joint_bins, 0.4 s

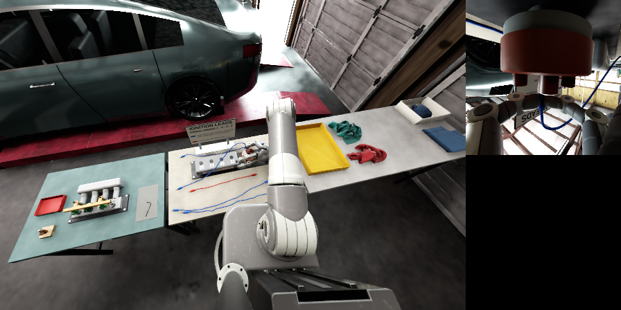R joints 3 75 -21 106 70 119 57, 589 58 848, 47 85 -23, -87 49 0, 5, tips 0 -18 157, 30 126 156, 0 11 160, -30 124 157. Torso joints 831. Base. Camera 10 155 1686, 54 -2 -84, -3 -100 0

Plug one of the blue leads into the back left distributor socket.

129 132 129 124 129 127 128 0 128 128 128 128 128 128 128 128 128 128 128 128 128 128 128 128
